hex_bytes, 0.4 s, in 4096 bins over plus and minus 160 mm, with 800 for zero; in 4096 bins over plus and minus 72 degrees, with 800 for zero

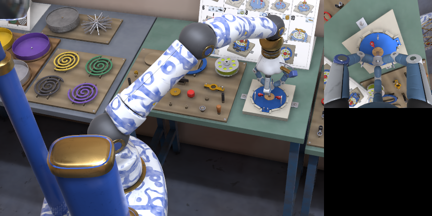R 228 1262 1295, 1 100 0, -98 1 -20, 24, tips 0 -21 133, 17 9 132, -17 10 133. Base. Camera 1317, -7 71 70, 99 10 0

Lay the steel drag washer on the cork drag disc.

7F98029A0800800800EF5800800800800800800800800800800800800
